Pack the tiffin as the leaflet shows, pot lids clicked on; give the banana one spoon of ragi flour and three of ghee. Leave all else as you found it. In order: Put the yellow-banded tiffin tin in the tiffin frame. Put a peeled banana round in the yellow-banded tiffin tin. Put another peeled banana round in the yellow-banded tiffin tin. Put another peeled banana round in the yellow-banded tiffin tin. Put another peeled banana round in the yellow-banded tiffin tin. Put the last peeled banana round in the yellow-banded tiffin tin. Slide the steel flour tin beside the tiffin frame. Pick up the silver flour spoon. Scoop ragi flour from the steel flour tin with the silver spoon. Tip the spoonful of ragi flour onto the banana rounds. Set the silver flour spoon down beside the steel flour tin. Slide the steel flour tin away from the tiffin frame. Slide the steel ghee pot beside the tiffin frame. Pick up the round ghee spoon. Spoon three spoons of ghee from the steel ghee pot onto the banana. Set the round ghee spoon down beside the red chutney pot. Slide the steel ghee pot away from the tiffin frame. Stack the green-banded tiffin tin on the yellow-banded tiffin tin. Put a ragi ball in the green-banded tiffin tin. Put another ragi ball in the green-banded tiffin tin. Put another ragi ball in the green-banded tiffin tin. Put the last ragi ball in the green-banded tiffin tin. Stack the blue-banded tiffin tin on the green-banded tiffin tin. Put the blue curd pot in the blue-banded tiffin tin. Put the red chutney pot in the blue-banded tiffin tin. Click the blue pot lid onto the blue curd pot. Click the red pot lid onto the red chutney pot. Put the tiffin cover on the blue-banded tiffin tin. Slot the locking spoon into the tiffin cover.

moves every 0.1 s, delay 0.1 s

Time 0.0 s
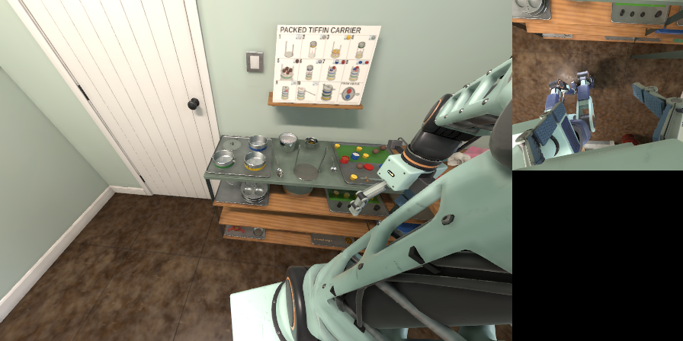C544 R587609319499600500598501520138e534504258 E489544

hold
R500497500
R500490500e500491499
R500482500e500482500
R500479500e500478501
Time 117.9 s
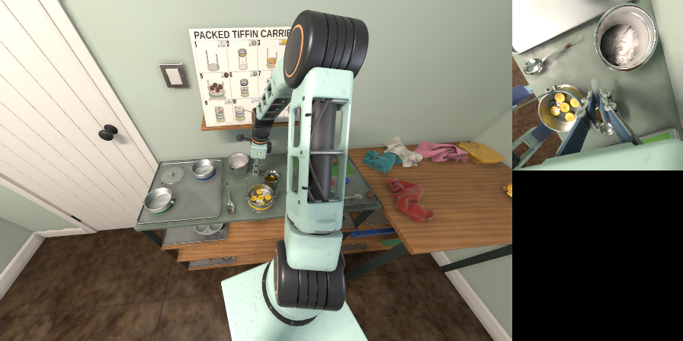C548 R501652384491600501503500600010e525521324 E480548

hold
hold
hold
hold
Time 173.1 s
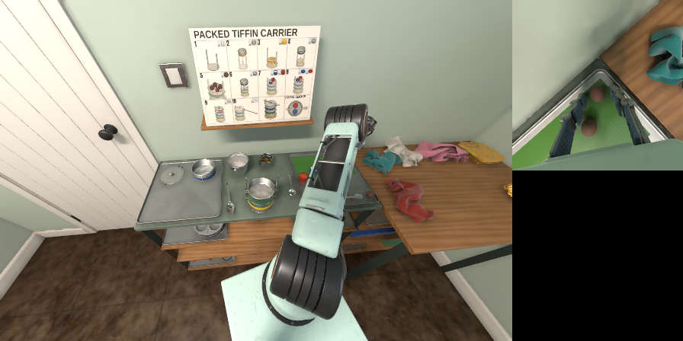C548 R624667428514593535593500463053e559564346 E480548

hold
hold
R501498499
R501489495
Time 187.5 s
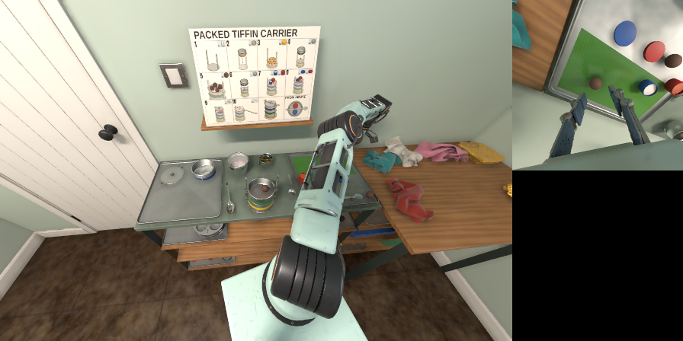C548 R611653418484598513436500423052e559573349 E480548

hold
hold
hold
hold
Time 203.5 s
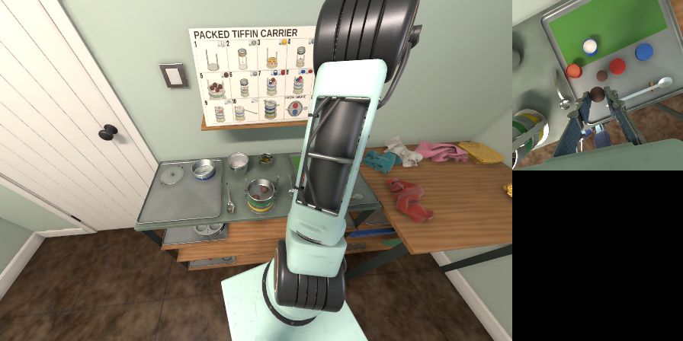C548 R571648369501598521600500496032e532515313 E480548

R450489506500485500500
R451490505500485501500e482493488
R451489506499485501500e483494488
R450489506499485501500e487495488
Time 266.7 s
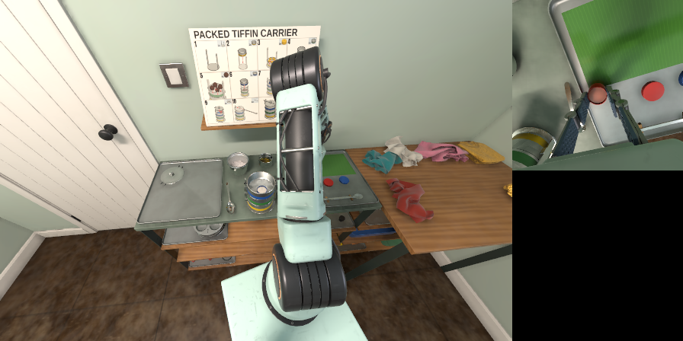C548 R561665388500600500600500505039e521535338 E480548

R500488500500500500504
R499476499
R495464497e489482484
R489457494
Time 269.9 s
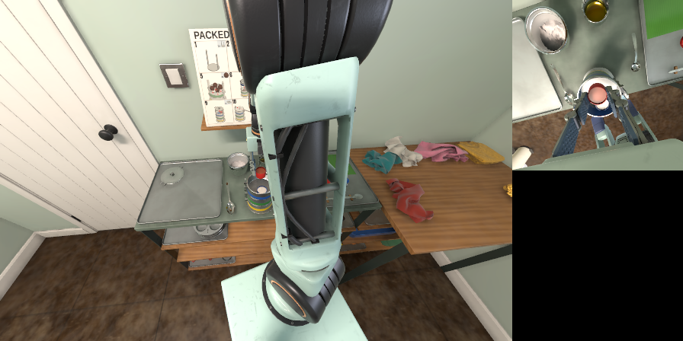C548 R506627362500600500600500508039e507507291 E480548

hold
hold
hold
hold
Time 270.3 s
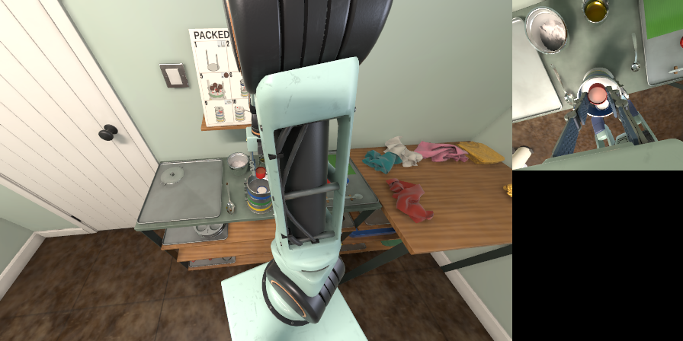C548 R506627362500600500600500508039e507507291 E480548

hold
hold
hold
hold
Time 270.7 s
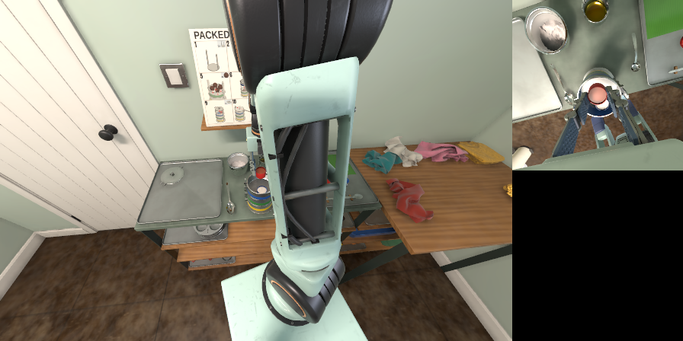C548 R506627362500600500600500508039e507507291 E480548

hold
hold
hold
hold
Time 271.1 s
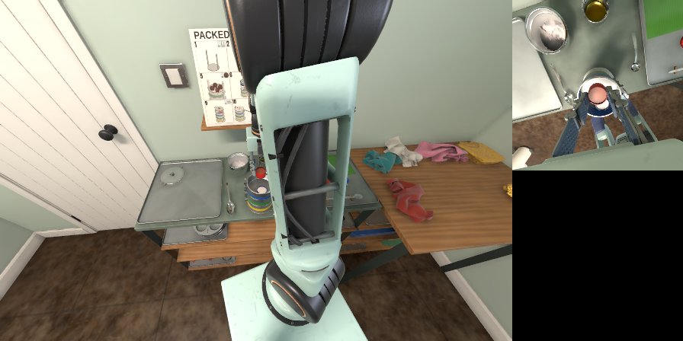C548 R506627362500600500600500508039e507507291 E480548

hold
hold
hold
hold
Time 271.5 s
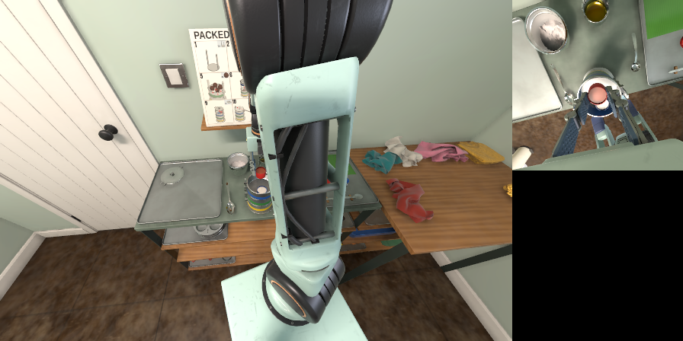C548 R506627362500600500600500508039e507507291 E480548

hold
hold
hold
hold
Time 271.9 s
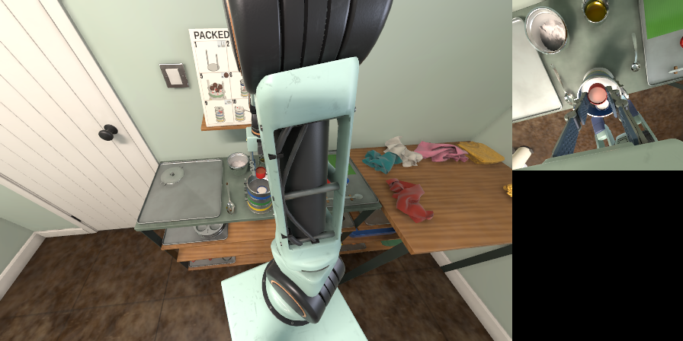C548 R506627362500600500600500508039e507507291 E480548

hold
hold
hold
hold
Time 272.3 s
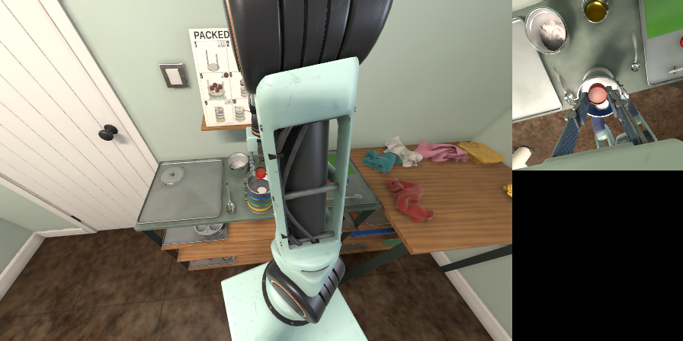C548 R506627362500600500600500508039e507507291 E480548

hold
hold
hold
hold
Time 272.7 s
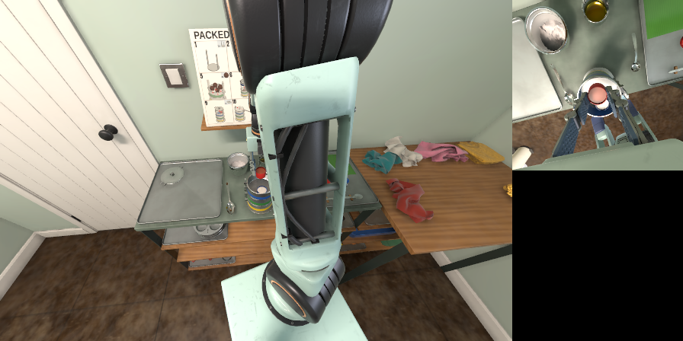C548 R506627362500600500600500508039e507507291 E480548

R500509501
R500518501e488506510
R500525501
R500526500
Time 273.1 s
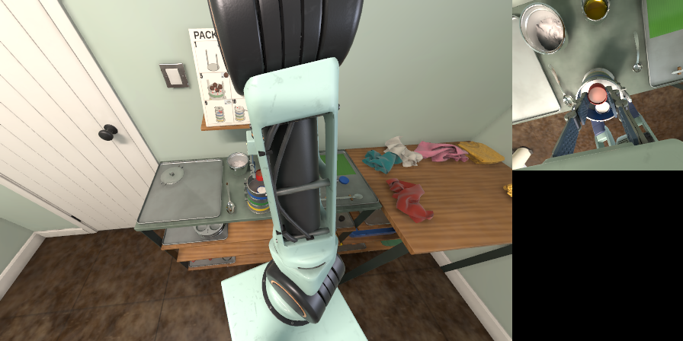C548 R506633362500600500600500508039e505508293 E480548

R500521500
R500514500500500501514
R500507500500500501505
hold
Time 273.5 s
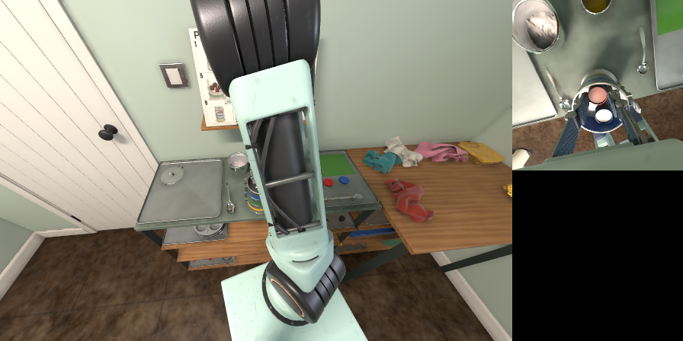C548 R506641362500600500600500508042e501511299 E480548

hold
R500498500
R500490500
R500479500
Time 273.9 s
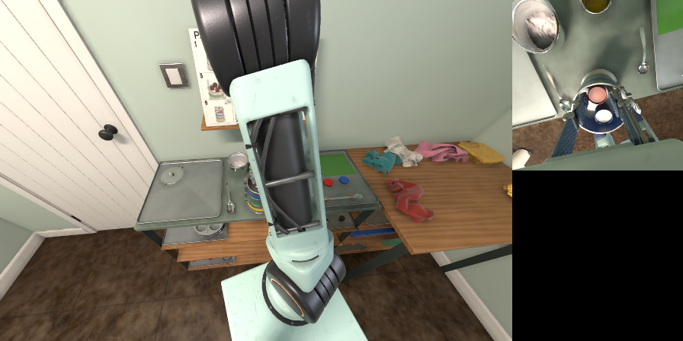C548 R506640362500600500600500508044e501511299 E480548

R502466500
R507459501500500500503
R523472506
R540492509500500499504
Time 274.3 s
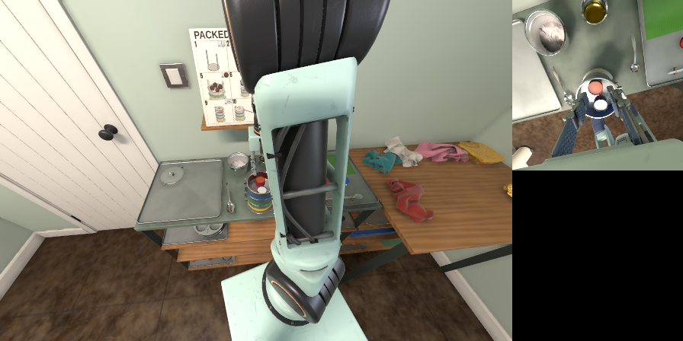C548 R509626363499600501600501508047e507507291 E480548

R549505512
R551510512
R551512512499501500500
R550511512500501500504e502511529
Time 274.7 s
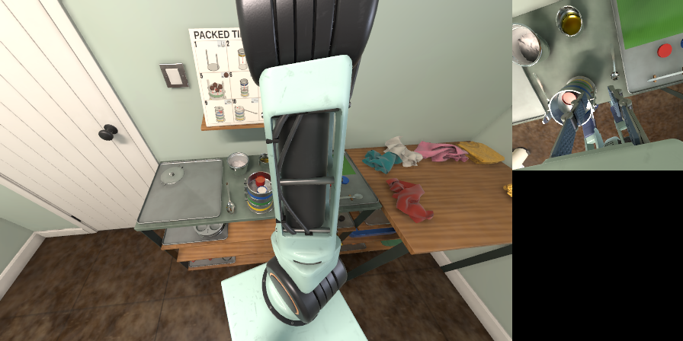C548 R530628368500600500600500508049e510508297 E480548

R549511512
R550511512
R550511512
R550511511500500499505
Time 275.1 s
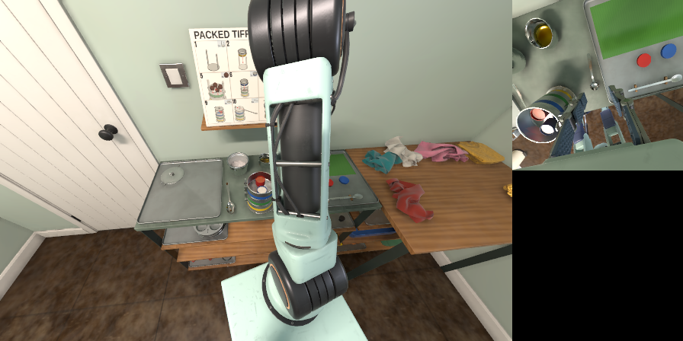C548 R551633373499600500600501507053e513513310 E480548

R550512511
R549512512501501500500
R550511512
R550511511500501499504
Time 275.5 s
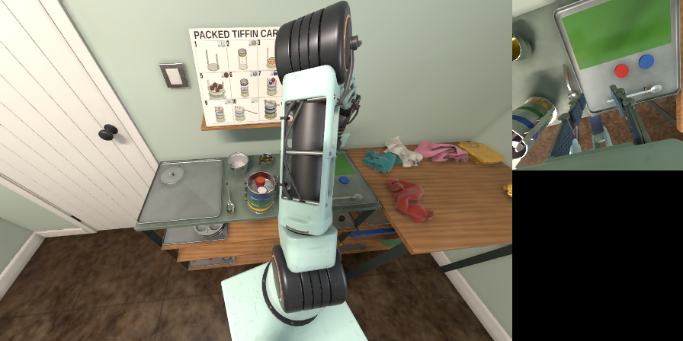C548 R573638378499600500600501506058e522520322 E480548

R549511511e525523524
R550511512e528525522
R550511512e531525519
R548512511501501500504e532526516
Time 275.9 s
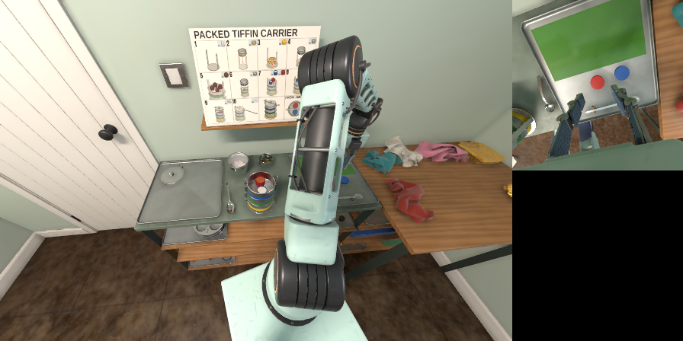C548 R595642383500600499600500506062e534531333 E480548

R543518510e531527514
R533523508e525526511
R519523505e516519508
R507519502e506510505
